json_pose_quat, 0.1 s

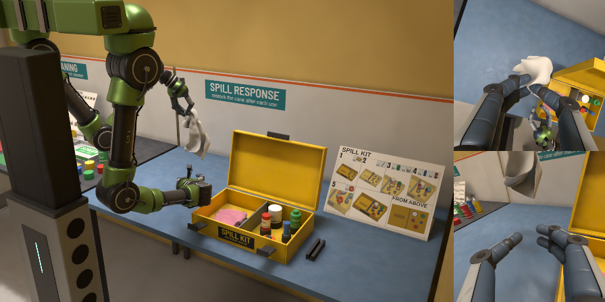R 463 -112 1005, 87 46 -21, 47 -89 0, 22, tips 0 -20 145, 12 19 146, -12 19 146. L 586 9 1243, 37 0 -93, 23 -97 9, 0, tips 0 8 144, 12 -6 147, -12 -4 146. Base. Camera -726 -1048 1736, 78 50 -38, 54 -84 -1
{"right": {"position": [0.463, -0.112, 1.005], "rotation": [0.152, -0.754, -0.185, -0.612], "gripper": 0.022, "thumb": [0.000, -0.020, 0.145], "index": [0.012, 0.019, 0.146], "middle": [-0.012, 0.019, 0.146]}, "left": {"position": [0.586, 0.009, 1.243], "rotation": [0.024, 0.974, 0.125, 0.188], "gripper": 0.000, "thumb": [0.000, 0.008, 0.144], "index": [0.012, -0.006, 0.147], "middle": [-0.012, -0.004, 0.146]}, "base": [0.000, 0.000, 0.000]}

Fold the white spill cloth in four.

{"right": {"position": [0.462, -0.112, 1.005], "gripper": 0.021, "index": [0.012, 0.020, 0.146], "middle": [-0.012, 0.019, 0.147]}, "left": {"thumb": [0.000, -0.012, 0.134], "index": [0.012, 0.011, 0.139], "middle": [-0.012, 0.010, 0.138]}}
